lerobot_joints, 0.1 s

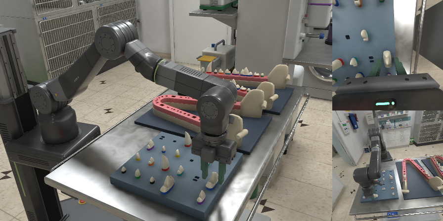R joints 9 61 39 0 79 90, 741 -175 918, 0 0 -100, 99 -16 0, 37. Torso joints 428. Base. Camera 907 -880 1494, -35 82 -45, 93 37 -5
{"j1.pos": 9.1, "j2.pos": 61.3, "j3.pos": 39.4, "j4.pos": 0.0, "j5.pos": 79.3, "j6.pos": 90.2, "grip.pos": 34, "t1.pos": 428.3, "forward.pos": 0.0, "left.pos": 0.0, "turn_left.pos": 0.0}

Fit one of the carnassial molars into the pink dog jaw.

{"j1.pos": 9.1, "j2.pos": 62.0, "j3.pos": 39.9, "j4.pos": 0.0, "j5.pos": 78.2, "j6.pos": 90.1, "grip.pos": 0, "t1.pos": 428.3, "forward.pos": 0.0, "left.pos": 0.0, "turn_left.pos": 0.0}
